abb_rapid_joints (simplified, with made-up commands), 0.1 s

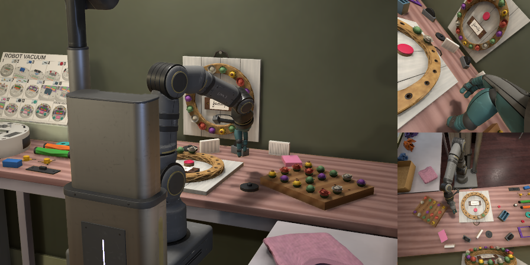R joints 16 -1 -3 116 31 37 -51, 470 -69 870, 0 1 -100, 98 20 0, 49, tips 13 8 104, 21 70 105, 5 70 105. Torso joints 371. Base. Camera -1166 -683 1381, 88 41 -25, 42 -91 0
MoveAbsJ [15.6,-1.3,-3.0,115.7,31.0,36.5,-50.6], v10, fine, tool0;
g_MoveTo 49.2;
Set_thumb [12.9,8.0,104.3];
Set_index [20.5,69.7,104.9];
Set_middle [5.3,69.7,104.7];
Set_torso [371.5];
Set_base [0.0,0.0,0.0];

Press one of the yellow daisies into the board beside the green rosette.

MoveAbsJ [21.3,1.3,-9.1,112.7,36.0,42.3,-63.1], v300, fine, tool0;
g_MoveTo 49.4;
Set_thumb [13.1,7.8,104.3];
Set_index [20.5,69.9,104.9];
Set_middle [5.3,69.9,104.8];
Set_base [-0.2,0.0,0.0];
